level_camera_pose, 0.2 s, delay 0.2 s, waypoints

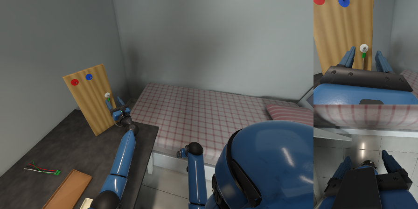R 191 796 386, -1 95 32, 100 1 -2, 94. L -262 475 568, -59 -27 76, 75 18 64, 60. Camera 1499, 0 66 75, 100 0 0
R548699346499595532600501498094 L434619392441473576575518564060

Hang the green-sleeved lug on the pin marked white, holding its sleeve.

R548699346499595532600501497094 L447615380437487577575517564066
